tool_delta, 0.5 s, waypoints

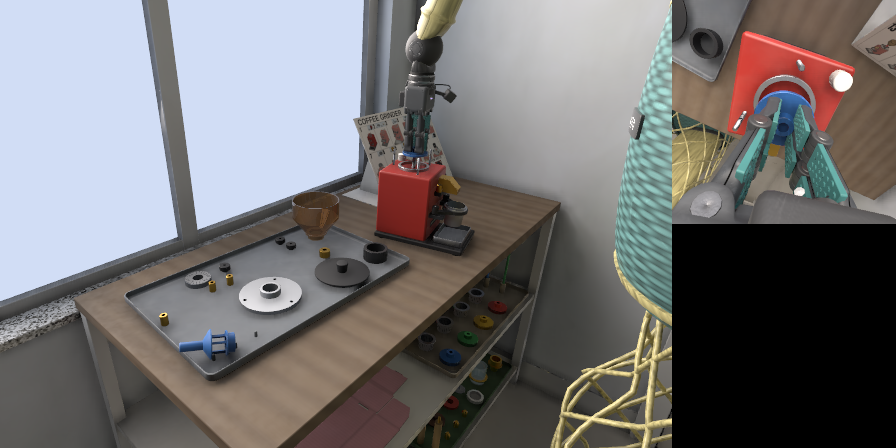R 209 293 1135, 0 100 1, 47 0 88, 17. Base. Camera 1327, 0 42 91, 100 -1 0

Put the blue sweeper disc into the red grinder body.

R501500513500500500492 B500500500
